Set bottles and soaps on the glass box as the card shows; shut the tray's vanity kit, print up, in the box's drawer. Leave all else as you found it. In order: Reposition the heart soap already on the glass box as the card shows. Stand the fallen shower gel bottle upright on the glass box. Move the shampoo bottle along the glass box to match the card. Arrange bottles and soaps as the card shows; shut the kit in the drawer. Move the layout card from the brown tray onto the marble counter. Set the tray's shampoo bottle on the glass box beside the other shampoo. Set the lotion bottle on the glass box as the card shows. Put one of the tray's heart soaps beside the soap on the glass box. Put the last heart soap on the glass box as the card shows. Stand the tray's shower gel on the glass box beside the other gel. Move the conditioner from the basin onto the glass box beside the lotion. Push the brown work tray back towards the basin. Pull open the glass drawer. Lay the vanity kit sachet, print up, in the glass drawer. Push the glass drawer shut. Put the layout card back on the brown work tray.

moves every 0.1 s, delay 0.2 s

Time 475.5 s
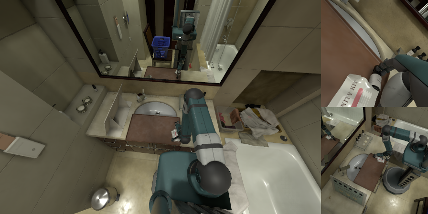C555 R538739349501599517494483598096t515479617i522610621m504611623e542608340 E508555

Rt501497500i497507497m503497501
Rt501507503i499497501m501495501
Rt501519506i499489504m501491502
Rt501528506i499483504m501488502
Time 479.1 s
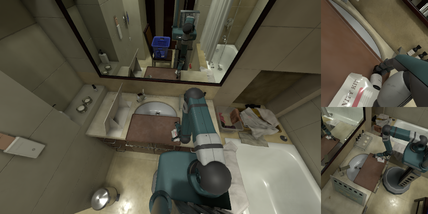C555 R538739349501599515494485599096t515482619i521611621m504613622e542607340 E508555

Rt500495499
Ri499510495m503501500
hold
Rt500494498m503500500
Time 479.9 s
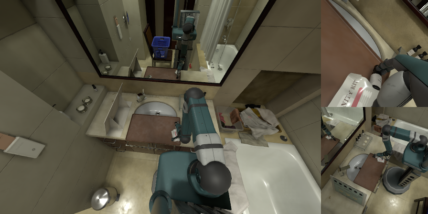C555 R538739349501599515494485599096t516482620i521611621m504613622e542607340 E508555

Rt499493497i498511494
Rt499493497
Rm502499500
hold
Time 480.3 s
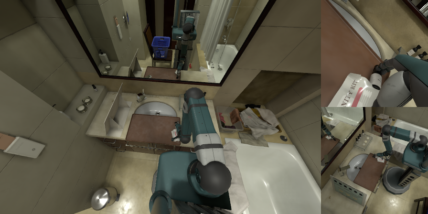C555 R538739349501599515494485599096t515482620i521611621m504613621e542607340 E508555

hold
Ri498512494m502499501
hold
hold
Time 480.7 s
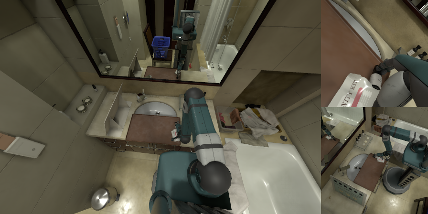C555 R538739349501599515494485599096t515481619i521612621m504613621e542607340 E508555

hold
hold
hold
R499513500m502498501
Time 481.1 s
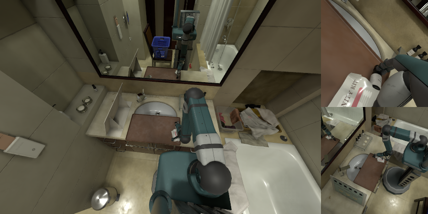C555 R538739349501599515494485599096t516481619i521612621m504613622e542607340 E508555

R499510500t499500500i499507496m501494503
R499507501t499502502i500503499
R499503501t499503502i500502500m500494503
R499499501t499505503i500503499m500498501
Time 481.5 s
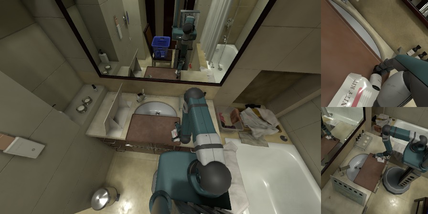C555 R538739348501599515494485599096t516482620i521611621m504612623e542607339 E508555

R499495500t499506501i500499500m500495501
R499491500t499507502i500497501m501494501
R499487500t499506501
R500485500t500506502i500496502m500496501
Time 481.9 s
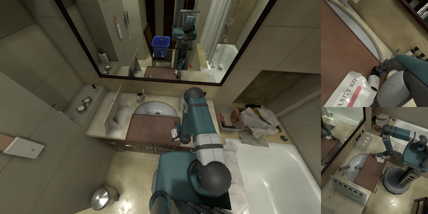C555 R538736348501598518494482598096t515489623i521610621m504607625e542605338 E508555

R500485500t500497499i500501500
R500484500t500505501i500497501m500496501
R500485500t500494499i500500501m500504500
R500491500m500505499
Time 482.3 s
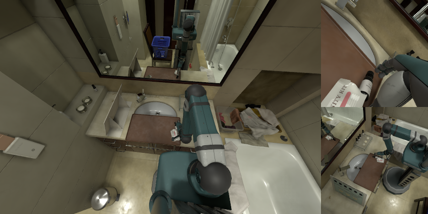C555 R538729348501598519493481598096t515491623i521607623m504603626e542599337 E508555

R500497500
hold
hold
hold
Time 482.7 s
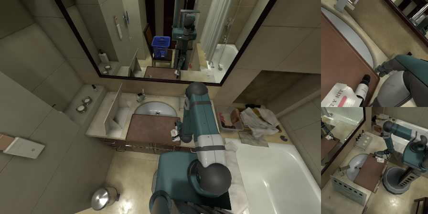C555 R538727348501598519493481598096t515487623i521607624m504607625e542596337 E508555

hold
hold
R500501500
hold
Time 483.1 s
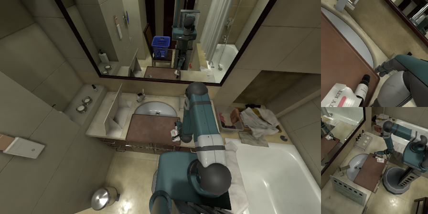C555 R538727348501598519493481598096t515487623i521607624m504608625e542596337 E508555

hold
hold
hold
hold
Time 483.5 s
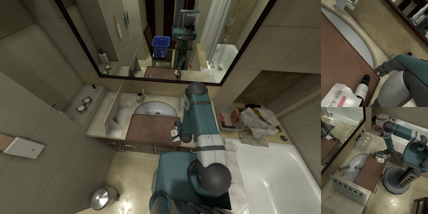C555 R538727348501598519493481598096t515487623i521607624m504608625e542596337 E508555

Rm500499500
Rt500501500i500499500
hold
hold
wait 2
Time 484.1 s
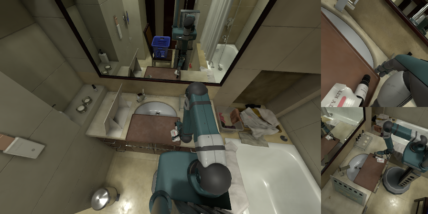C555 R538727348501598519493481598096t515488623i521605624m504607625e542596337 E508555

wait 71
Rm500498501
Ri498500500m500485500
Ri496500500m500453486
Ri495500500m502441461
Ri496500500m502456453
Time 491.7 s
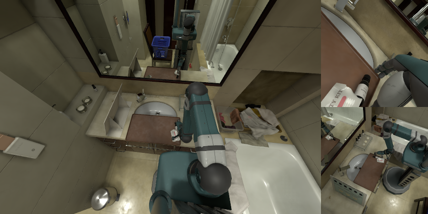C555 R538727348501598519493481598094t515488623i519606624m504588624e542596337 E508555

Rm502481463
hold
Rm500499494
hold
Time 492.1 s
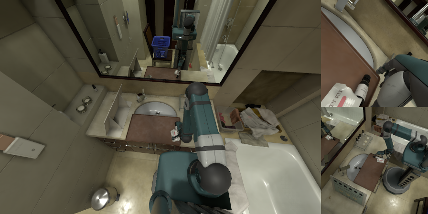C555 R538727348501598519493481598072t515488623i516606624m506544576e542596337 E508555

R501501501500501501500t500516502i500491502
R501501503500503503500t500518502i500488502
R501501506501507507500t500516501i500488501
R501502510502511511500t500512500i500488500
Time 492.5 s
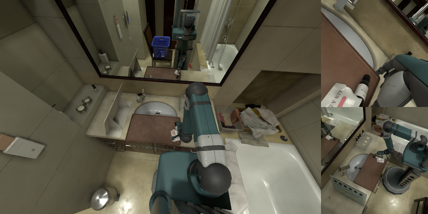C555 R538727349499598519496481598057t515499624i516598626m506544574e543597337 E508555

R501503513503514514500t500512500i500489500
R501504516503516517500t500507500i500488500
R502504516504517519500t500505500i500498500
R502504516504517519500t500515498i500489499m500500498
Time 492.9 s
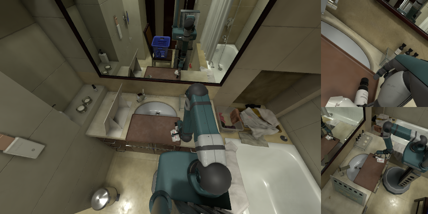C555 R538729355481595525522480595034t515513624i516582626m506544574e544600338 E508555

R502503514504514516500t500501500i500497500m501500500
R501502508502508509500t501514498i501481498m500500498
Rt500494501i500501500m500500501
Ri499503500
